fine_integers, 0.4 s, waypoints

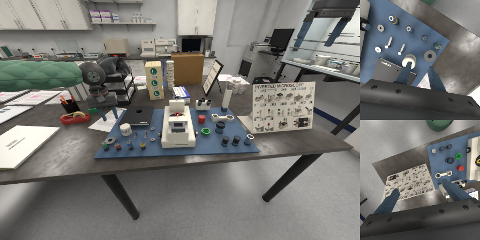R 678 -527 1377, 0 0 -100, 0 100 0, 110. L 641 330 1069, 0 0 -100, -30 95 0, 42. Base. Head -1 36. Camera 148 -3 1416, 80 -2 -60, -3 -100 0
67768,-52707,137706,5,-31396,-26,11000,64129,32960,106881,-4711,31021,18,4221,0,0,0,-255,6354

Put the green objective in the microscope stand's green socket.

67745,-52580,137785,12,-31407,-9,11000,57770,38001,98326,-5933,30866,-43,4221,9,14,-1,-256,6354
